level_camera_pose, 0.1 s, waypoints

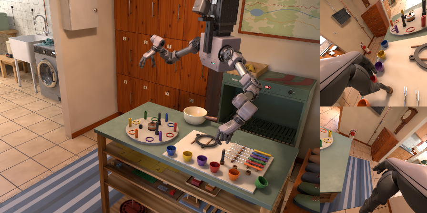R -78 639 2242, 0 100 0, -91 0 -41, 96, tips 15 -12 123, 26 105 124, 5 106 125, -16 106 122, -40 102 103. L 370 782 1303, -1 100 0, 99 1 16, 26, tips 15 -26 124, 22 -67 125, 5 -67 125, -11 -40 66, -27 -38 59. Base. Camera 931, 1 41 91, 100 -3 0
R480660810500600500409500459096t500500500i500500500m500500500r500500500l500500500 L593695576499600500599501516026t500500500i500500500m500500500r500500500l500500500 B500500500

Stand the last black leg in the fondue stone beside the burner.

R480660811 L594698574500600500599500517026i500501500 B500499500
